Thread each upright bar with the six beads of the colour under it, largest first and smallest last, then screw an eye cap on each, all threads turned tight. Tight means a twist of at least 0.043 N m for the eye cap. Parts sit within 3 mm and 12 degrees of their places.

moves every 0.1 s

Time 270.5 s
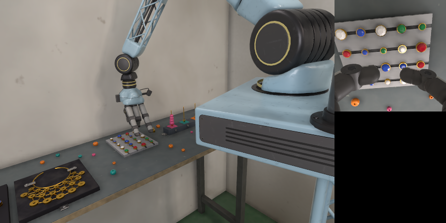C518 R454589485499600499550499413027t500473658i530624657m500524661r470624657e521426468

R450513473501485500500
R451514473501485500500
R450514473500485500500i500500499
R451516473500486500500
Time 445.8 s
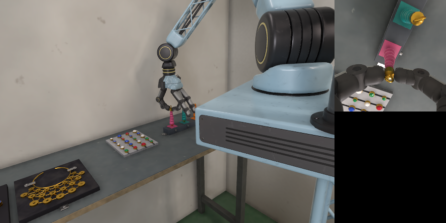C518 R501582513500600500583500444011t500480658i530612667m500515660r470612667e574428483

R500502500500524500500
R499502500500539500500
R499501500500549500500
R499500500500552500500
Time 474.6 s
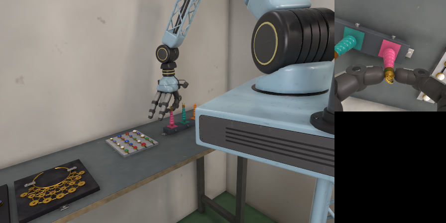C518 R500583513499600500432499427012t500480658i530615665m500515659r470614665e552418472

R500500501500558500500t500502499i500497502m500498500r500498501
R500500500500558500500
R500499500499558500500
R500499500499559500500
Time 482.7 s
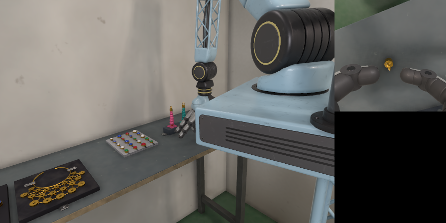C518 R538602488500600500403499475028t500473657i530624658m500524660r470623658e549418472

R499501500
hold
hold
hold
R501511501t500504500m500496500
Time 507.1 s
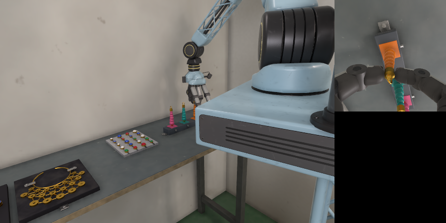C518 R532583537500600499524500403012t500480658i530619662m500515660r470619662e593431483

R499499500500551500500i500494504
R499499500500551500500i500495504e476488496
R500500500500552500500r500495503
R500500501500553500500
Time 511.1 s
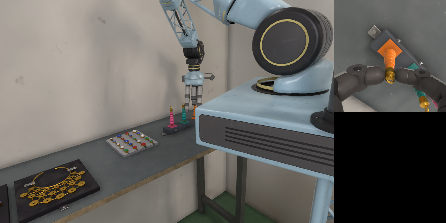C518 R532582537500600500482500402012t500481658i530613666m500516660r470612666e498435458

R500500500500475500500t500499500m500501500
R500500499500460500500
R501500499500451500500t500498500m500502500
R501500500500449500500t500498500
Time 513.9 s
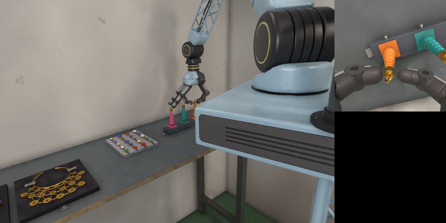C518 R532582537501600500407500464020t500477658i530625657m500521660r470625657e570421478

R500500499500445501500
R500500499500446500500
R500500499500446500500
R500500499500447500500
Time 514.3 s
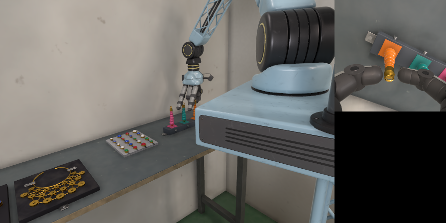C518 R532582537501600500458500409020t500477658i530625657m500521660r470625657e582426480

R501500499500449501500
R501500500500465501500
R500500500500484500500
hold
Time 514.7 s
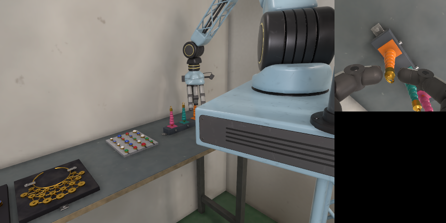C518 R532582537500600499498499400020t500477658i530625657m500521660r470625657e590429482

hold
hold
R500500500500502500500t500503500m500497500
R499501500501503500500t500505500m500495500
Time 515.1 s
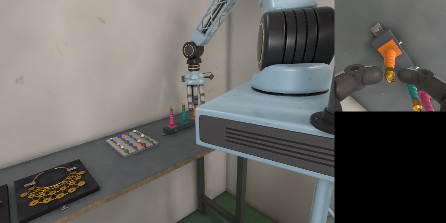C518 R532582537500600499497499400018t500478658i530625657m500519660r470625657e589429482

R499501500501504500500
R500500499500504500500t500504500m500495500
R500500499500504500500t500499500m500499500
R500500499500505500500t500500499i500497503m500498499r500498501
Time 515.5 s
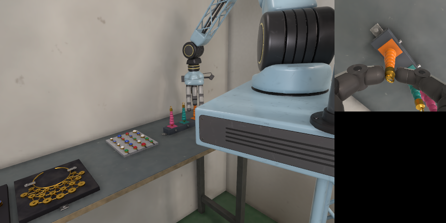C518 R532583537500600500492500400012t500481658i530625657m500516661r470625657e588428481

R500500499500509500500i500494505r500496503
R500500500500515500500t500502499i500493506m500497499r500496504
R500500500500530500500i500496504m500498499r500493505
R500500500500544501500i500495504r500493506
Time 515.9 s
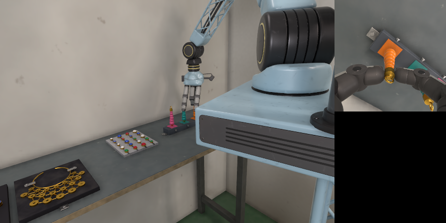C518 R532583537500600500461500408012t500480658i530619662m500515660r470618662e585427481

R499499501500553501500i500497502
R500500501499555500500i500499500r500496503e475491496
R500499501499556500500r500498501
R500500500500556500500
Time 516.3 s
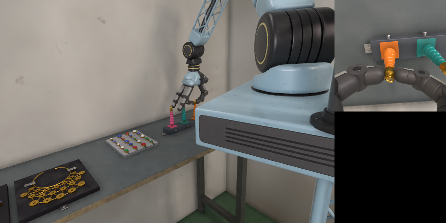C518 R532583537500600500408499461012t500480658i530612668m500515660r470613666e575423478

R500500500500556500500r500499500
R500500500500556500500
R500499501499556500500
R500499500499556500500
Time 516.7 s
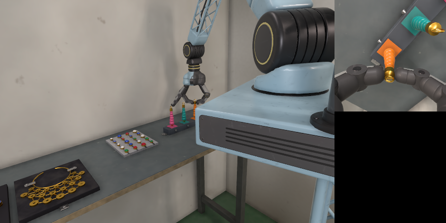C518 R532582538499600500407500538012t500480658i530612668m500515660r470612666e563420476

R500500500500556500500
R500500500500555500500
R500499500500555500500
R500500500499556500500
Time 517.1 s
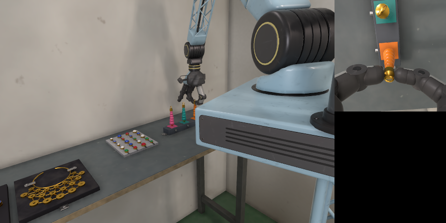C518 R533582538499600500452500588012t500480658i530612668m500515660r470612666e552419473

R500500500499556499500
R500500500499556499500
R500500500500556500500
R500500499500556500500m500499500e475501495
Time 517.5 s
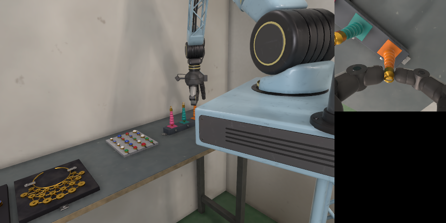C518 R533582537499600500538500593012t500480658i530612668m500515660r470612666e541419470

R500500499500555500500
R500500500499555500500
R500500500499556500500
R500500500500556500500
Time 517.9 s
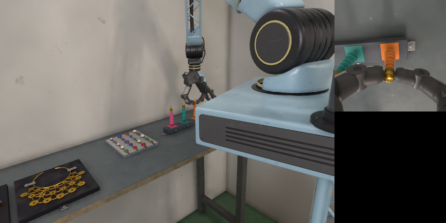C518 R533582537499600500592501539012t500480658i530612668m500515660r470612666e531420468

R500500499500556499500
R500500499499556499500
R500500499499555500500
R500501499500554500500t500503499m500498499
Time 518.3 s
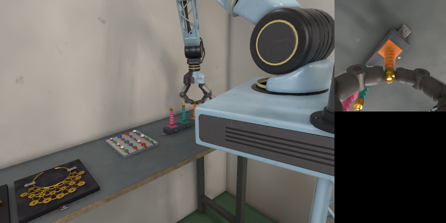C518 R533582537499600500593500463012t500480658i530612668m500516660r470612666e518424464

R500500499500553500500
R499501499500553500500t500502499
R500501500499552500500
R500500500499552500500
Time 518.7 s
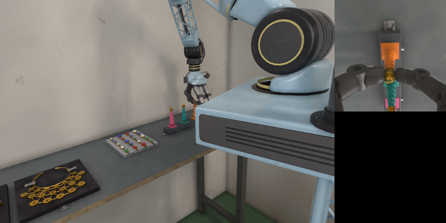C518 R533582537499600500552500415011t500481658i530612668m500515660r470612666e508429461

R499500500499551500500
R499500500500549499500
R500501500500543499500
R500500500500526500500
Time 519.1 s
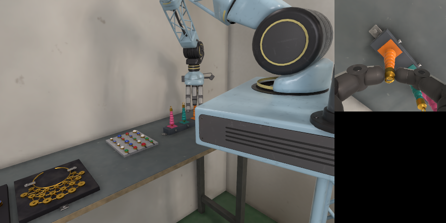C518 R532582537500600500481500402011t500481658i530612668m500516660r470612666e498435458

hold
hold
hold
R500500500500496500500i500504497
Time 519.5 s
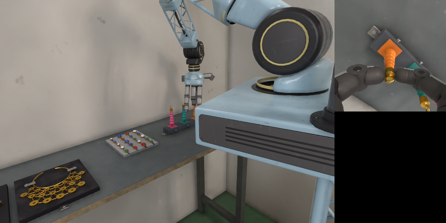C518 R532582537500600500479500402012t500481658i530612668m500516660r470612666e497435458

R500500500500490500500t500501500i500501499m500499500
R500500500500475500500t500499500i500501500m500501500
R500500499500460500500
R501500499501452500500t500498500m500502500
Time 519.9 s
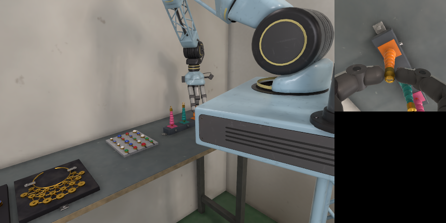C518 R532582537500600499519500402014t500480658i530611668m500517660r470612666e501433460

R502500500501451500500i500501500
R501500500501451500500t500496500i500497502m500503500
R500499500500450500500i500498502
R500499500500451500500i500502498m500503500r500502499
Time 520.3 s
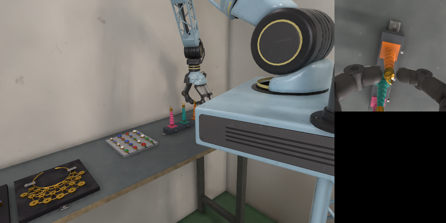C518 R533582537500600500577500437019t500477658i530609670m500519660r470612666e511427462

R501499500500454500500t500500499i500508494r500507495
R500500500500470500500t500501500i500510493r500509494
R500500500i500511491r500509493
Ri500508493r500506495
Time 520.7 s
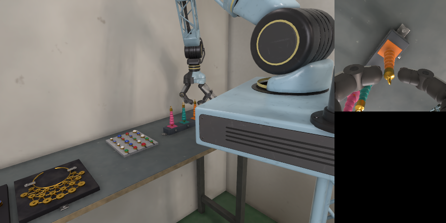C518 R533582537500600500595500468021t500477658i530619662m500521660r470622660e517424464

hold
R500500500500500500500i500505496r500505496
R500500500500501500500t500503500m500496500r500504496
R500500500500502500500t500505500m500495500
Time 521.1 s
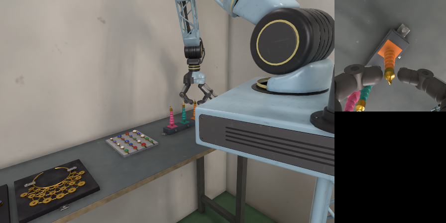C518 R533582537500600500594500466018t500478658i530623658m500519660r470624658e517425464

R500500499500503500500m500495500
R500500499500504500500t500504500m500495500
R500500499500504500500t500498500m500495500
R500500500500505500500t500500499m500497498
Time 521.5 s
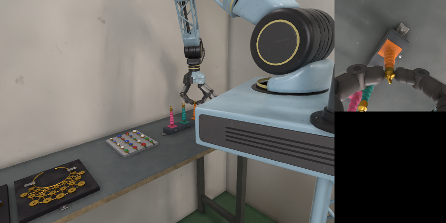C518 R533582537500600500593500462012t500480658i530624657m500515661r470624657e516425464

R500500500500507500500t500504497i500496503m500493495r500495504
R500500500500511500500t500508496i500493506m500489493r500493506
R500500500500517500500t500508496i500493506m500488493r500492506
R500500500500525500500t500508496i500492506m500487493r500492506
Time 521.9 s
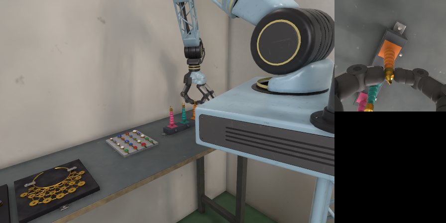C518 R533582537500600500584500445009t500481657i530618663m500514659r470617662e514426463

R500500500500530500500t500509496i500492506r500492506
R500499500500532500500i500492506r500492505
R500499500500531500500i500492505r500492505
R500500500500531500500t500508496i500492505r500492505
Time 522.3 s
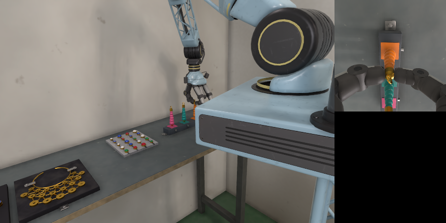C518 R532582537500600500552500415009t500481657i530608670m500514659r470608669e508429461

R500500500500532500500i500493504r500492504
R501500500500532500500i500492504r500493504
R500500500500532500500r500493504
R500500500500532500500i500494503
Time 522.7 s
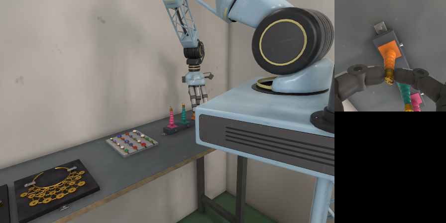C518 R533582537500600500510500401009t500482657i530600674m500514659r470600674e502432460

R500500500500525500500i500494503r500494503
R500500500500513500500
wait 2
R500500500500500500500
hold
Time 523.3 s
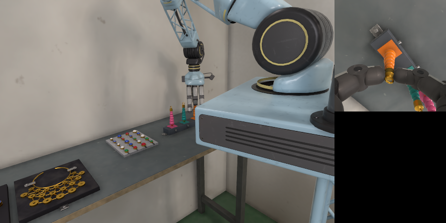C518 R533582537500600500493500400009t500481657i530595676m500514659r470595676e499434459

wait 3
R500499500t500506497m500491496
R500497500t500502499m500497499
R500491500t500499500m500499500
R501483499500499500500m500500499
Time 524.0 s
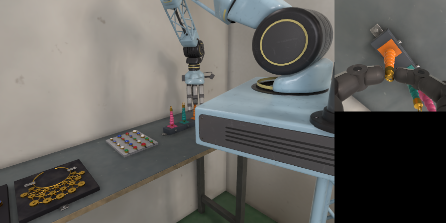C518 R533581537500600500493500400011t500481658i530595676m500515660r470595676e499434458

R504469494500495500500m500500499
R508459489500490500500t500499499m500501499
R513454482500484500500t500496500i500512493m500506500r500512494
R516456478500479500500t500493500i500517491m500509501r500517491
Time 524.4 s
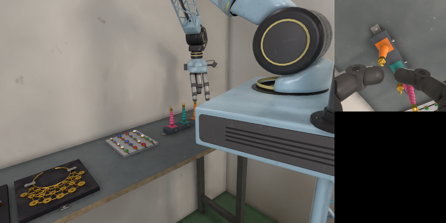C518 R536564532500600500510500400015t500478658i530600674m500517659r470600673e504422451

R518459474500477500500t500490501i500517490m500511501r500521488
R519462474500478499500t500489501i500516489m500512501r500518487
R518468475500482499500t500489502i500513490m500511500r500513490
R514478479499486500500t500493501i500511491r500508493
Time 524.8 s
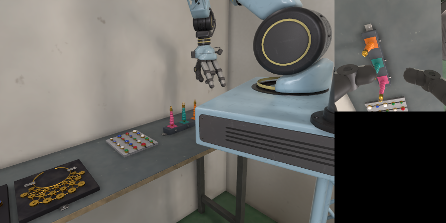C518 R543551523500600501535501406037t500469658i530617663m500529660r470620661e514407439

R510491485499491500500
R507501492499495500500t500499499r500502498
R503504496499497499500i500502499
hold
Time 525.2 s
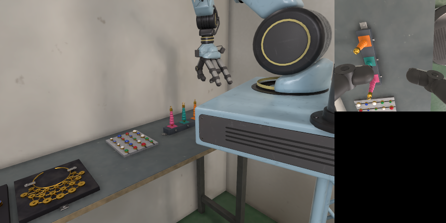C518 R546550519500600500544500410045t500465658i530625657m500533660r470624657e518403437

R500501500500500500500r500501500
hold
R500500500
hold
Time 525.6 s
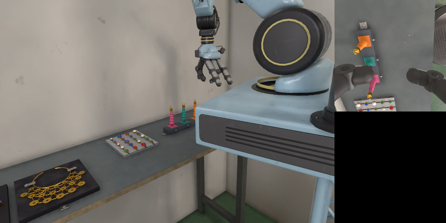C518 R546550519500600500544500410045t500465658i530625657m500533660r470625657e518403437

hold
hold
hold
hold
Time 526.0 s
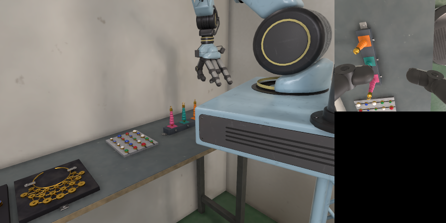C518 R546550519500600500544500410045t500465658i530625657m500533660r470625657e518403437

hold
hold
hold
hold
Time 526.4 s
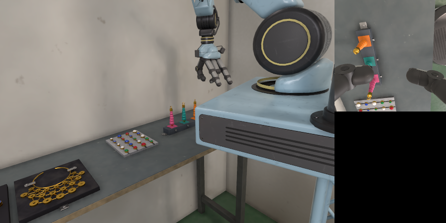C518 R546550519500600500544500410045t500465658i530625657m500533660r470625657e518403437

done
